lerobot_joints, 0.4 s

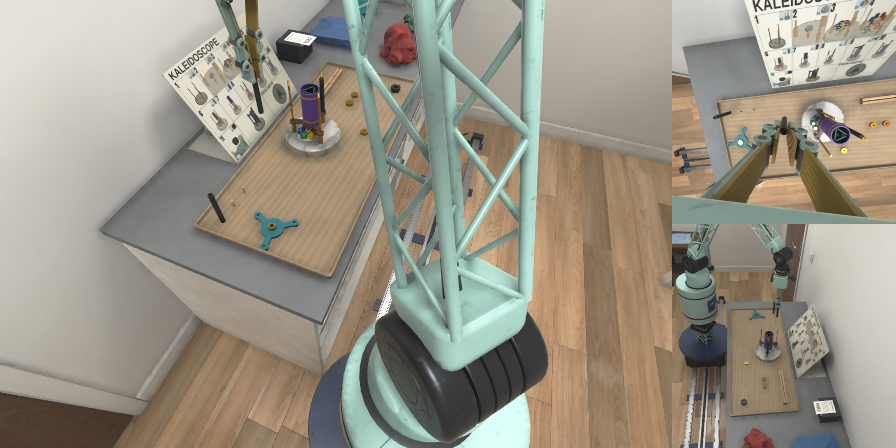R joints 10 25 102 1 53 -26, 739 -121 309, 0 2 -100, 26 -97 -2, 13. Torso joints 80. Base. Camera 37 166 718, 46 -35 -82, -61 -79 0
{"j1.pos": 10.3, "j2.pos": 25.3, "j3.pos": 101.9, "j4.pos": 1.5, "j5.pos": 53.0, "j6.pos": -26.2, "grip.pos": 7, "t1.pos": 79.5, "forward.pos": 0.0, "left.pos": 0.0, "turn_left.pos": 0.0}

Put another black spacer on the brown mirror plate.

{"j1.pos": 16.3, "j2.pos": 28.7, "j3.pos": 91.0, "j4.pos": 0.5, "j5.pos": 60.2, "j6.pos": -45.0, "grip.pos": 5, "t1.pos": 79.5, "forward.pos": 0.1, "left.pos": -0.1, "turn_left.pos": 0.0}
